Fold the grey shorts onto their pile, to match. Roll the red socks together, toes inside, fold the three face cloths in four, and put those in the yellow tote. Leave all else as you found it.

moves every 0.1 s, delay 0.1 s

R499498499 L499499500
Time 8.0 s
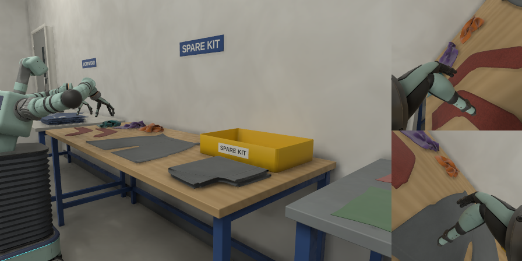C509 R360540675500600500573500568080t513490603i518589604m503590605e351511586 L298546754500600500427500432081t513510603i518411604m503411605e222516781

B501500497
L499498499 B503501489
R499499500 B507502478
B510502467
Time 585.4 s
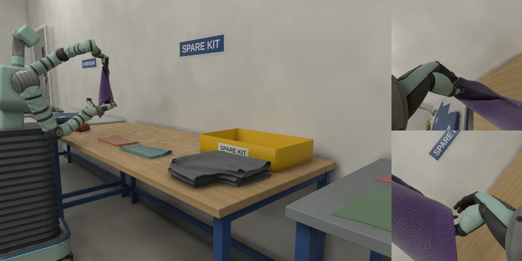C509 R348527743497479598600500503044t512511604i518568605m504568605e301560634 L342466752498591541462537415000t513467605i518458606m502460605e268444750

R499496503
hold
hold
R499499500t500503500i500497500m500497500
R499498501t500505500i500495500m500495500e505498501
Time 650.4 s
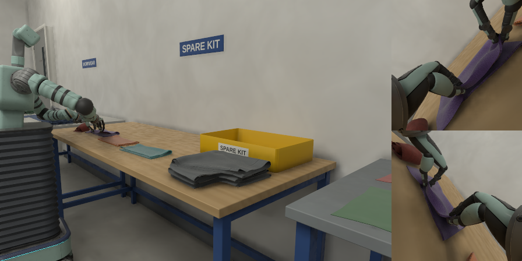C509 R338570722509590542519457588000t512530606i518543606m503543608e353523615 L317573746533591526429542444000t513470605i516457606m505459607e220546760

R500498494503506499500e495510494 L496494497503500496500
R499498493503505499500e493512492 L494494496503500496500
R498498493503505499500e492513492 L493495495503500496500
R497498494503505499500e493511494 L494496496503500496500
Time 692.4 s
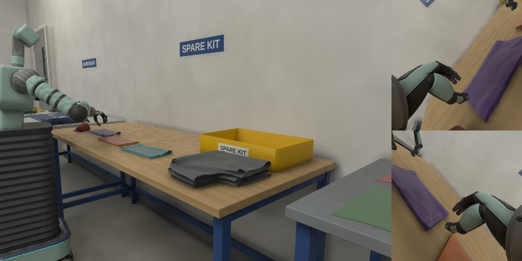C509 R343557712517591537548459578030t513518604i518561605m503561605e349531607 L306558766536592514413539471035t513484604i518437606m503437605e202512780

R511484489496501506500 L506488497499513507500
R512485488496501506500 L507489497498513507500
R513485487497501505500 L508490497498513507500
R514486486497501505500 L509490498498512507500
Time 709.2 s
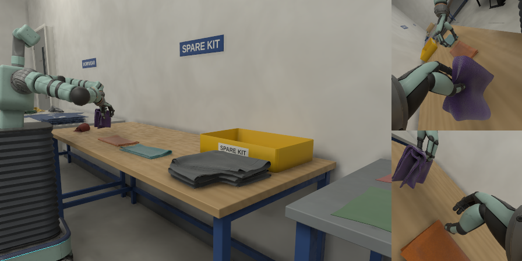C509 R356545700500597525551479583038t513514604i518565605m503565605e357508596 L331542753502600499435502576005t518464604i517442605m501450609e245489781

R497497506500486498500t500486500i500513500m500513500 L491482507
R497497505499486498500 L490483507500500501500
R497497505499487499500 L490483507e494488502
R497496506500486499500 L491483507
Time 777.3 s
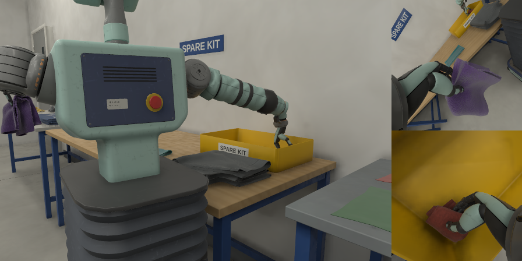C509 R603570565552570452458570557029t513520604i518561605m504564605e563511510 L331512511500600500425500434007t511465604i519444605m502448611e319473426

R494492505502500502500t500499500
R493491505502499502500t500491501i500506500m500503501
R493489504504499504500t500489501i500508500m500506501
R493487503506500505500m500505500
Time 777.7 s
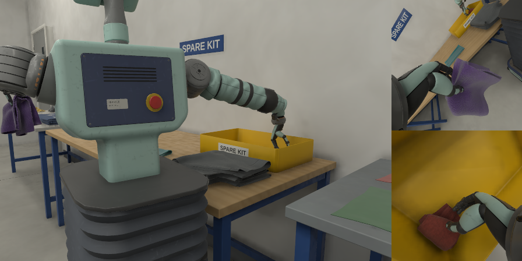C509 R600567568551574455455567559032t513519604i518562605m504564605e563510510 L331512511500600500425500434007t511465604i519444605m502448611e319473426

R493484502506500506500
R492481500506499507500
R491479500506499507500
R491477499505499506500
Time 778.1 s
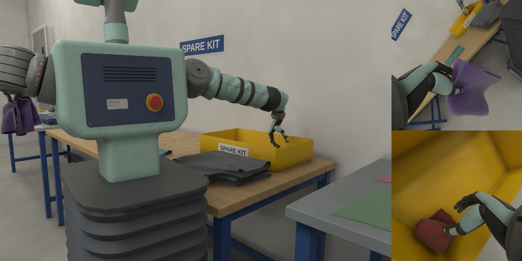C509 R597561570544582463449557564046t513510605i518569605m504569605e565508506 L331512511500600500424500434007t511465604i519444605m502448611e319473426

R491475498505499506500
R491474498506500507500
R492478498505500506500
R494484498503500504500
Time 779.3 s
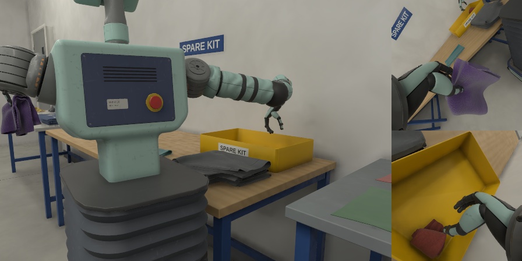C509 R589545570531592475440540570046t513510605i518569605m504569605e568503499 L330512510500600499426499433007t511465604i519444605m502448611e319473425

R479473495507498510500 L486500483499494502500
R476472495508498511500 L485500483498493502500
R475474496508498512500 L485500484498493502500
R475478497507498511500 L486500485498493502500
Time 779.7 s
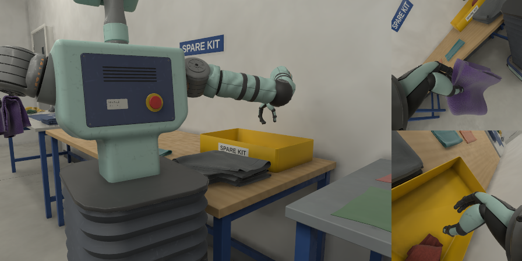C509 R580535569518597486434522572046t513510605i518569605m504569605e570502493 L324512503497600497432496427007t510466604i519444605m502448611e319472419

R473482497507498511500 L487500485498493502500
R471484497505498508500 L489500486498495501500i498516494
R470486497503497505500e500504497 L489500486499496501500
R469488498502496504500 L489500487499495501500
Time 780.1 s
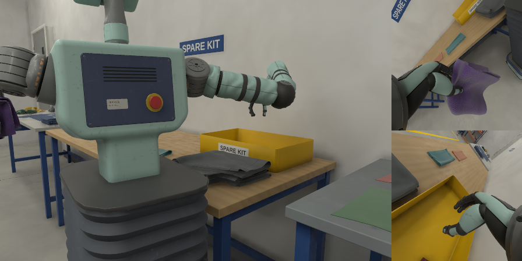C509 R567528568506600495430508571047t513510605i518569605m504569605e570504489 L319513498496600494438492422007t509466604i518445605m502448611e319471413

R468488499502496504500 L490500488498495501500
R467489500502497503500 L491499488498496501500
R466490500502497503500 L492499488499496501500
R465491500503496503500 L492500489499496501500m503526486
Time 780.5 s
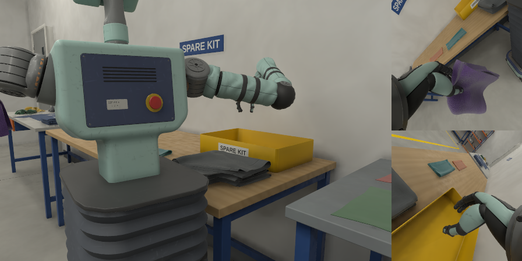C509 R553523569502600498426503567047t513510605i518569605m504569605e570504488 L314513492495599491444490418007t509466604i517445604m502448611e320471409

R465491500503496504500 L492500489499495501500
R464491500502497504500 L493499489499495501500
R464491501502497503500 L493499489498496501500i500516494
R464492501502496503500 L492500489498496501500
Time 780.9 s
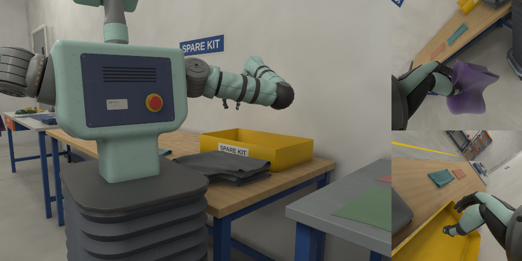C509 R537520569498600502423497563047t513510605i518569605m504569605e570505490 L311514488494599489449488415007t508466604i517445604m501448611e321470405

R463493501502496503500 L493500490499496501500
R463493501502497503500 L493499489499495501500t509465481
R464492500503497504500e496502514 L493499489499495501500
R464493500503497504500e496505513 L493500489499496501500
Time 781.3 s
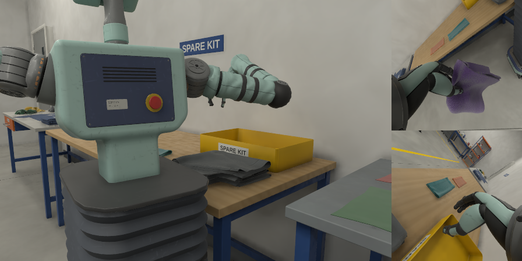C509 R520517570494600504420492559047t513510605i518569605m504569605e569504494 L307514484494599487455485412007t508467605i518446604m501448611e322469402

R464493500502496503500 L493499488498496501500
R465493500502496503500 L493499488498496501500
R465493500502496503500 L492500488499495501500
R465494499501494501500 L492500488499495501500
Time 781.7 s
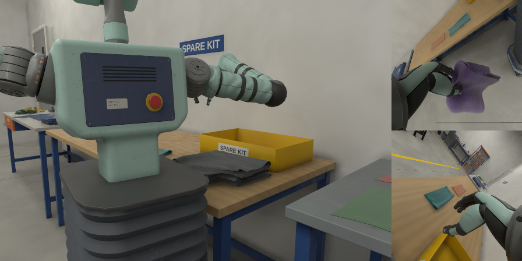C509 R506515570490599507417488555047t513510605i518569605m504569605e568503501 L305515479493599484460483410007t507467605i518446604m501448611e323468399

R465493499500493500500 L492500488498495501500
R465493500500492500500 L492500487498495500500
R465494500500492500500 L493500487498495500500
R465494499500492500500 L493499488498495501500
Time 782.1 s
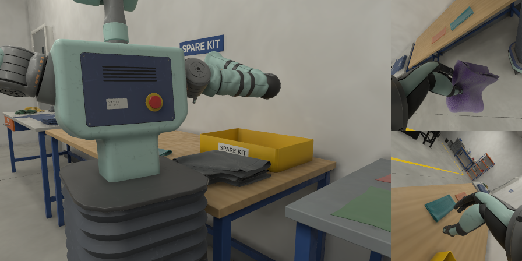C509 R488512570489599506411488545047t513510605i518569605m504569605e565497511 L300515473494598481468480407007t507467605i518447604m501448611e324468396

R465493499500492500500 L493499487499495501500
R465493499500492500500 L493500486499495501500
R465494499500492500500 L493500486498496501500
R464494499500493500500 L493499487498495500500
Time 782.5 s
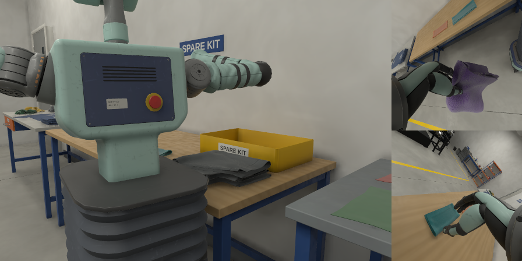C509 R472510570490599504406489534047t513510605i518569605m504569605e559485521 L297516468494598479474478406007t506467605i518447604m501448611e326467393

R464494499500493500500 L493500487498495500500
R466494499500492500500 L493500486498495501500
R467494500500493500500e458436504 L493499486498495501500
R466494501501493500500e457456508 L494499486498495501500
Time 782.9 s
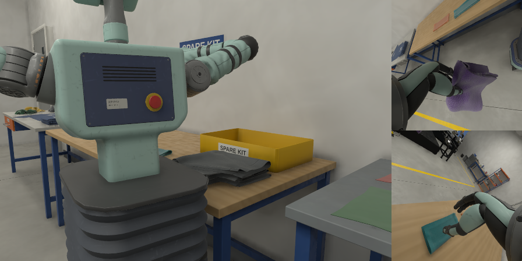C509 R458509570491600502403491524047t513510605i518569605m504569605e547461527 L294516463495597476481475405007t506467605i518448604m501448611e327466390

R465495500501493500500e463477513 L494500487499495501500
R471497499500494501500e472490513 L495499489499496500500
R480498499500495501500e482498510 L498499492499498500500
R491498500 L500498496499499501500
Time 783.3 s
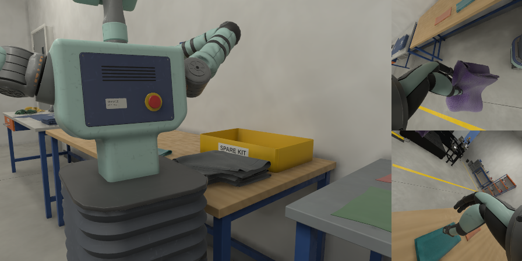C509 R442507570492600501401492514047t513510605i518569605m504569605e531448531 L291517457497596473487473405007t506467605i518448604m501448610e328465388

hold
R501498499500500501500 L502498499500499500500t511463480
hold
hold
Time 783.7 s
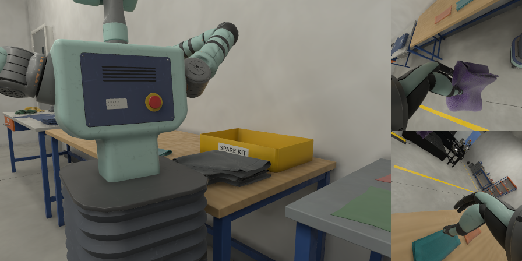C509 R441507570491600501401491512047t513510605i518569605m504569605e529448532 L291517457497596473488473405007t505467605i518448604m501448610e329465387

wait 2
L501498500
hold
B500500499
B500501495
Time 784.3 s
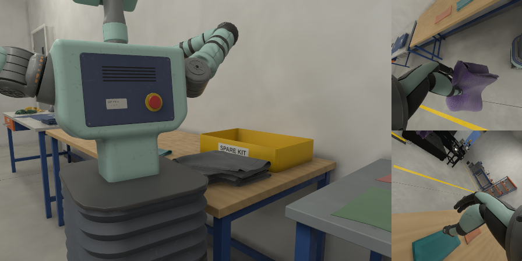C509 R441507570491600501401491512047t513510605i518569605m504569605e529448533 L291517457497596473488473405007t505467605i518448604m501448610e329465387

B500502491
B500503486
B500504482
B500506477
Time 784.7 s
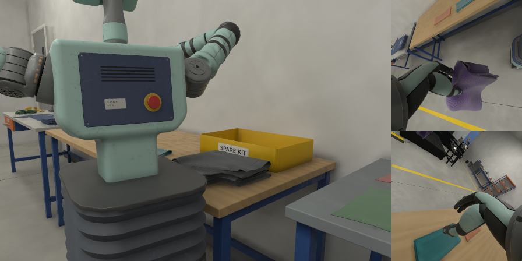C509 R444507570491600501401491515047t513510605i518569605m504569605e531448530 L291517461496596473486473405007t506467605i518448604m501448610e327465390

B500507473
B500507468
B501508464
B501509460
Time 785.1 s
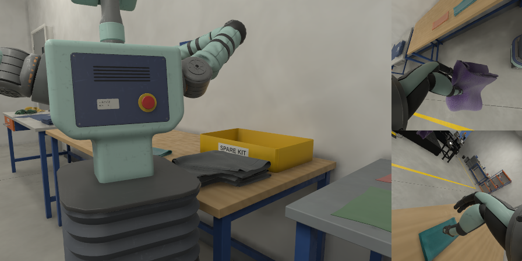C509 R452507568491600502403491523047t513510605i518569605m504569605e536448522 L291517472494596473478473406007t506467605i518448604m501448610e321465399

B500510456
B500511452
B501512448
B501513445
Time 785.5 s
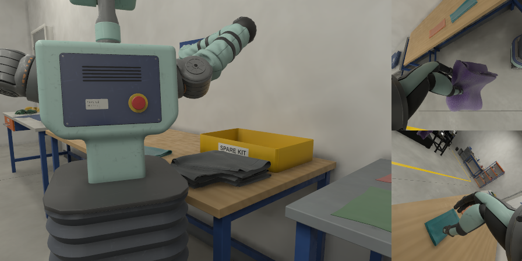C509 R465507565492600503407491535047t513510605i518569605m504569605e542448508 L293517491490596474466472410007t507467605i518448604m501448610e313465414

B501514441
B501515437
B501515435
B501515432
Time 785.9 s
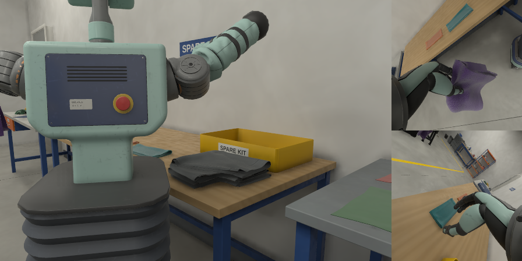C509 R482507558492600505415491552047t513510605i518569605m504569605e548448488 L299517516486596476450472418007t508467605i518447604m501448610e305465437

Lt509464480 B501516429
B501517427
B501518424
B501518422
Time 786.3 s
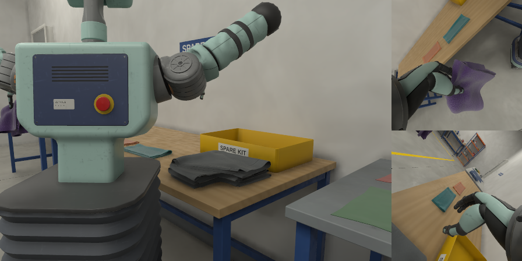C509 R501507545494600506428491569047t513510605i518569605m504569605e550448462 L313517543481596480434472430007t510467605i518446604m501449610e302465465

B502518420
Lm504525487 B502519419
B501519418
B501519416
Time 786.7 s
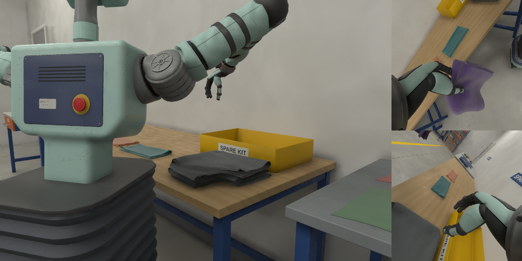C509 R518507526495600508447491584047t513510605i518569605m504569605e545448435 L336517570477596485419472448007t512467605i518446604m501449610e306465497

B502520415
B502520414
B502520414
R500499499 B502520414
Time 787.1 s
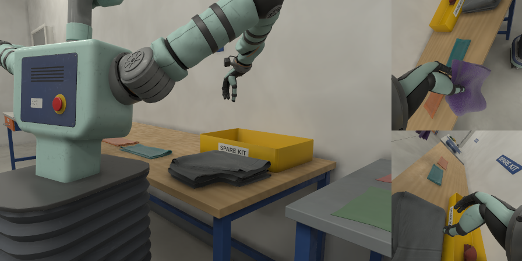C509 R531507502497600509470491595047t513510605i518569605m504569605e533448407 L366517592474596492408472471006t513466605i518445604m502450610e318465529

B502520414
B501520414
B501519415
Li499517494 B502519416
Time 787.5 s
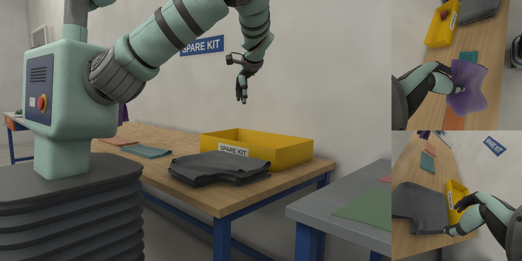C509 R537507476500600509496491600047t513510605i518569605m504569605e514448382 L401517606472596499404472496006t515466605i518445604m502451610e338465557

B502519417
B502519418
B501519420
B501518421
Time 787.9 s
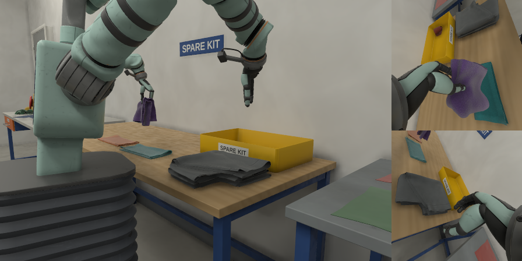C509 R536507452502600509518491598047t513510605i518569605m504569605e490448365 L433517609473596505406472518005t516465605i518445605m502451610e365465578

B501518423
B501517426
B502517428
B502516430
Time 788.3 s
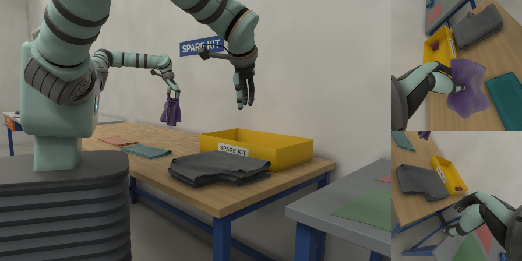C509 R529507426504600508544491590047t513510605i518569605m504569605e465448354 L471517604475596512414472542004t518465605i518445605m502452610e393465591

B501515434
B501515437
B501514440
B500513443
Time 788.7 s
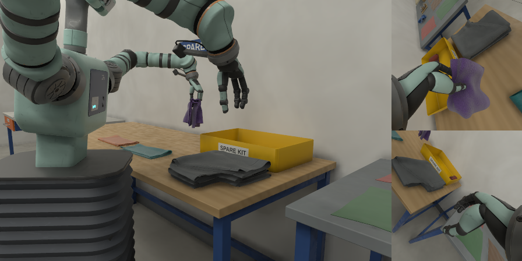C509 R519507407506600507561491579047t513510605i518569605m504569605e441448350 L498517594478596517424472559003t519464605i517445605m502453610e419465597

B500512447
B501511450
B501511454
B500510458
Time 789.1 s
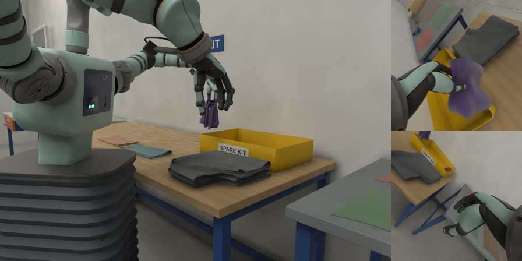C509 R507507394507600506573491567047t513510605i518569605m504569605e422448350 L518517581481596520435472571002t520464605i517445605m502453609e441465597

Lt497467481 B500509463
B501508467
B501507471
B500505475
